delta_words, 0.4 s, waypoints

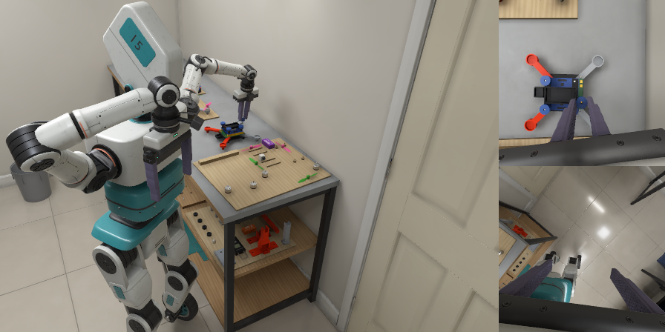R -187 617 864, 0 100 0, -46 0 -89, 128. L -5 910 1880, -9 99 13, 79 -1 61, 24. Base. Camera 1020, 2 54 84, 100 -3 0

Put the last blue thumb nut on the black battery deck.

R right 1 up 1 L left 28 up 3 away 22 ccw 5 close 24 B500500500
